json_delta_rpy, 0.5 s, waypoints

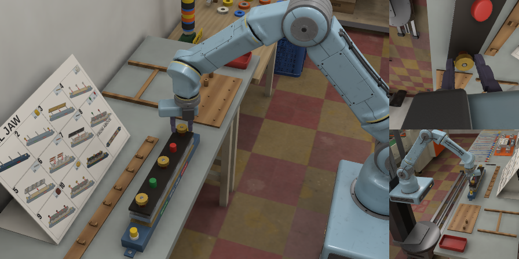R 601 23 111, 0 -1 -100, 92 39 0, 34. Base. Camera 238 988 1003, 25 -71 -66, -94 -33 0

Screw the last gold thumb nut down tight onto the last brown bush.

{"arm": {"position": {"x": 10.9, "y": -7.6, "z": -0.8}, "rotation": {"roll": 0.6, "pitch": -0.1, "yaw": 49.2}}}
